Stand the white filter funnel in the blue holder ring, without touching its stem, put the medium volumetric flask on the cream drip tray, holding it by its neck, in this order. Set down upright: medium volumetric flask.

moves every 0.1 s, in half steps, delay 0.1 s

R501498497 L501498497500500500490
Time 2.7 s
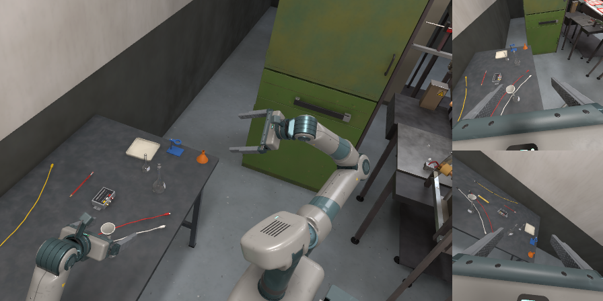C542 R535711506425552541518457588128e651728495 L446744416528560574594497466128e417769313

L497504504498496501500
L494512515496490500481
L487528530493482499500
L480542547488474499489
L474554557486466499500
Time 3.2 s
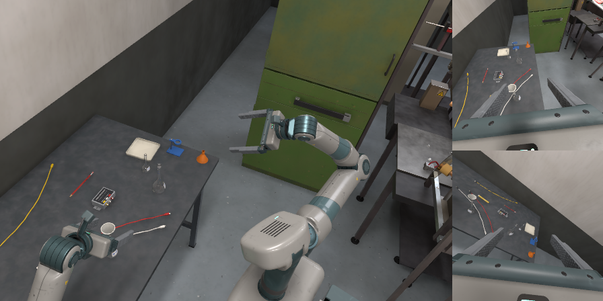C542 R535711506425552541518457588128e651728495 L444747420523563574596496473096e417769315

L471560564482460501490
L468564563481456499500
L469564560481456499489
L470564555481456499500
L472564549480456502500
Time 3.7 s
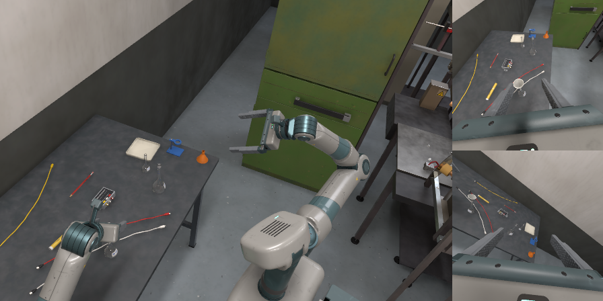C542 R535711506425552541518457588128e651728495 L438760432504572569600493501075e418768326

L475564546480456502500
L476562540480454502500
L481560536480454502500
L483558532481456499500
L486556528481458499500e511482558
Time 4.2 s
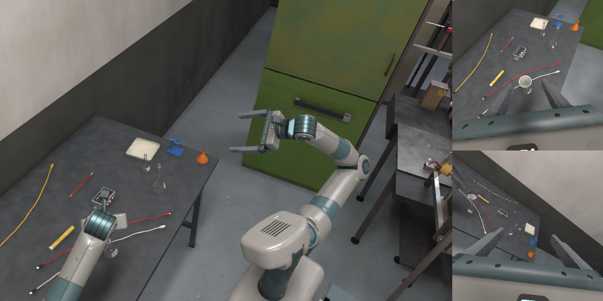C542 R535711506425552541518457588128e651728495 L434771440486580558596495529075e420768336

L489554522481458499500e503466548
L492546515485464501500e500460538
L494534510488470502500e498462530
L498522505491482500500e500474521
L498510501496490500500
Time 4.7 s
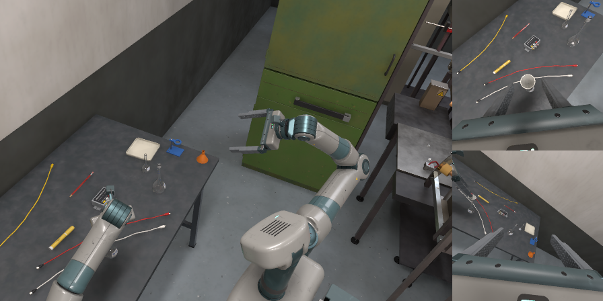C542 R535711506425552541518457588128e651728495 L432781445473586543585500553075e421762346

hold
L501500497
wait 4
L502496495
hold
hold
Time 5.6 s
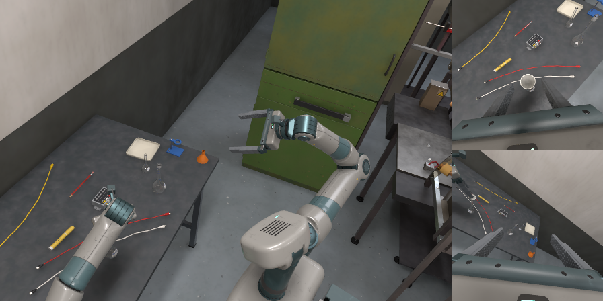C542 R535711506425552541518457588128e651727495 L432782445473586542584500554075e421761346

hold
L499500498
L494516506
L487532514
L484550520
L482556521
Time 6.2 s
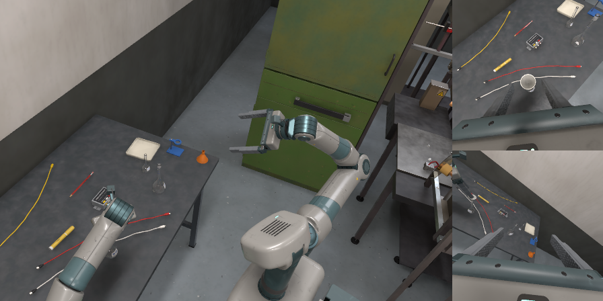C542 R535711506425552541518457588128e651727495 L431784446473587542584500554075e421762346

L486556517
L491548512
L495532507
hold
hold
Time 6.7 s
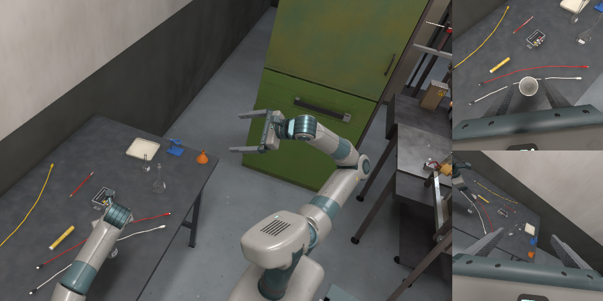C542 R535711506425552541518457588128e651727495 L428794449473587542584500554075e423768346

L501500497500500500486
hold
hold
hold
L501498497500500500483
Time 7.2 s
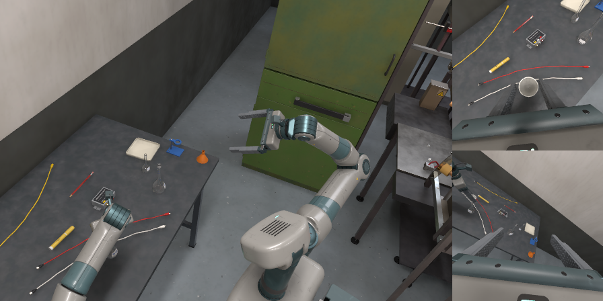C542 R535711506425552541518457588128e651727495 L428795450473587542584500554061e423768346

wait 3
L501498497500500500495
hold
hold
L501482497
L501462497
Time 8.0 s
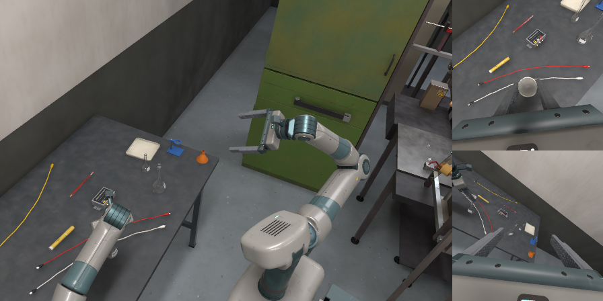C542 R535711506425552541518457588128e651727495 L428795450473587542584500554048e423768346

L501430497
L500404496
L501380493
L501368488e480396513
L497374470e472390486
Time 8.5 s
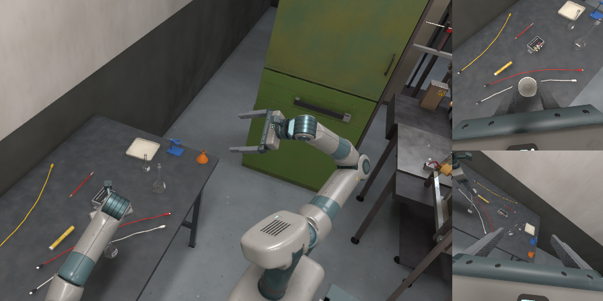C542 R535711506425552541518457588128e651728495 L428777449473587542584500554048e421756349

L492390452502502499500e466386459
L490426439e471420445
L490460439
L494484455
L497494474
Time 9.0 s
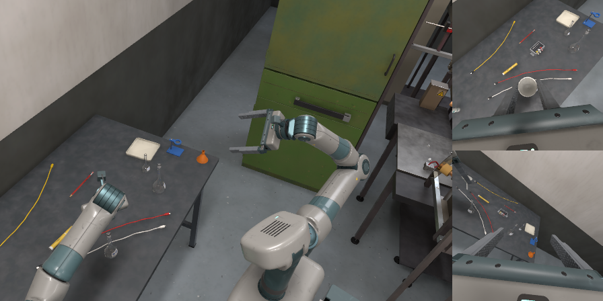C542 R535711506425552541518457588128e650728495 L427763440473586543585500553048e415742340

hold
hold
hold
hold
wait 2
B500498500
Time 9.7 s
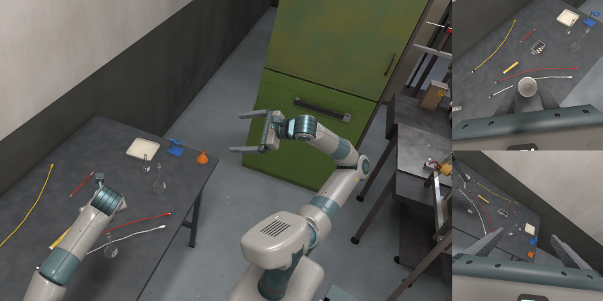C542 R535711506425552541518457588128e651728495 L427763439474586543585500553048e415742339

B502493500
B504486499
B506478498
B508469498
B511462498
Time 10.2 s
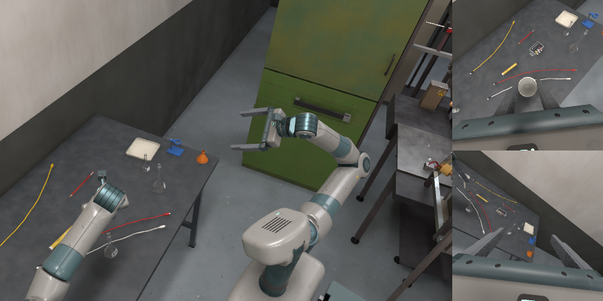C542 R537711510425552541519457588128e653728500 L428763444474586543585499553048e417742345

B513455497
B514449496
B515444496
R504498498 B516439496
B517435495
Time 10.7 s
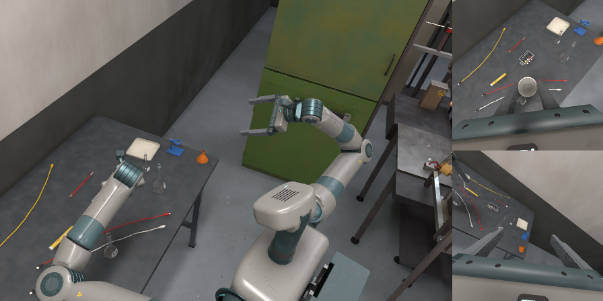C542 R547711534426552542519457588128e662728522 L437763469474586543585499552048e424742370

B518431495
B519429495
B520428496
B520428495
B520428495
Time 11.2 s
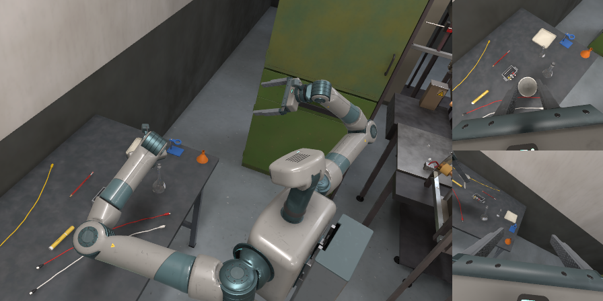C542 R562711569426552543521457588128e677728555 L451763505475586543586500551048e437742406

B519429495
B519431496
B518434495
B517438496
B515443496
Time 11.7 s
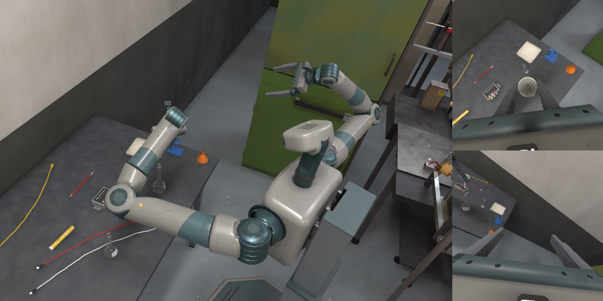C542 R577711604427552544522457588128e692728588 L466763542476586544587500549048e449742443

B514448497
B512454496
B510461497
B508469498
B507476499
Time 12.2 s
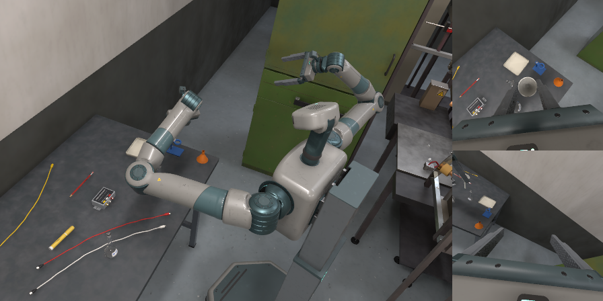C542 R589711629427552545523457587128e703728611 L477763569476587544588500548048e459742470

B505484499
B502492499
hold
hold
hold
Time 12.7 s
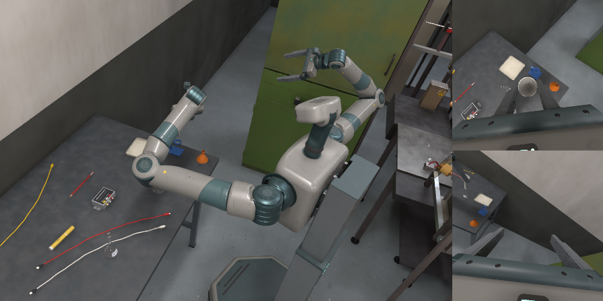C542 R592711636428552545524457587128e706728618 L480763576476587544588500548048e462742477

hold
hold
hold
hold
hold
